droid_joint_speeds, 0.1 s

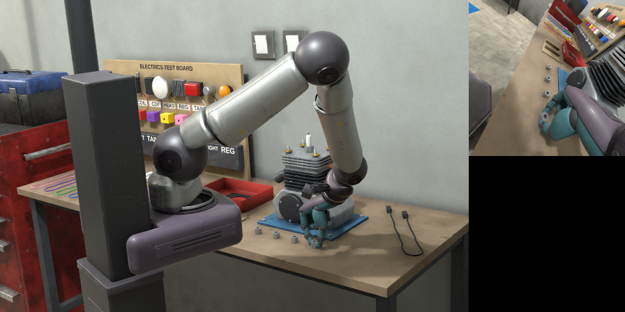R joints 50 58 43 113 -2 33 -110, 408 15 816, 0 0 -100, -3 100 0, 4, tips 15 33 124, 16 60 125, 7 44 66, -10 41 59, -21 40 53. Torso joints 696. Base. Camera -523 -1169 1451, 50 82 -26, 84 -54 -7

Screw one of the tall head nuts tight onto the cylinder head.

[0.05, -0.12, 0.07, 0.05, 0.04, 0.07, 0.03, 1.00, 0.000, 0.000, 0.000, 0.000, 0.000, 0.000, 0.000, 0.000, -0.014, 0.000, 0.000, 0.000, 0.000, 0.000, 0.000, 0.000, 0.000, 0.000, 0.00]
